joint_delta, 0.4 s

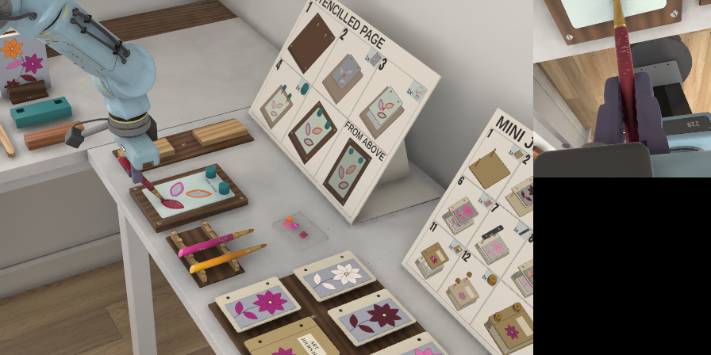R joints 10 27 26 114 -30 49 14, 502 76 96, 1 1 -100, -3 -100 -1, 10. Torso joints 445. Camera 87 -1064 935, 42 70 -58, 86 -50 2

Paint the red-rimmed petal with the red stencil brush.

R530512507483490514473491
